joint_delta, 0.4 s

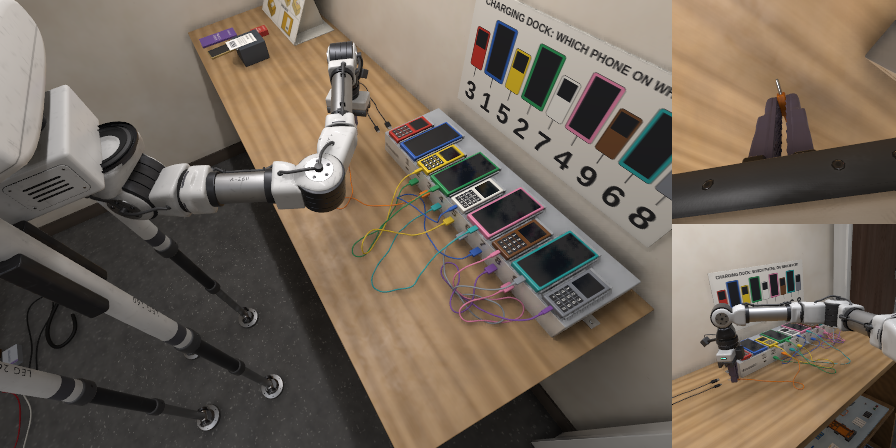R joints 33 85 -84 95 85 -96 16, 764 135 71, 1 0 -100, 71 -70 0, 7. Torso joints 607. Base. Camera 458 -583 737, 15 55 -82, 89 -44 -13

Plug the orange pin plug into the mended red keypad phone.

R579510530496514467795493 B500500500
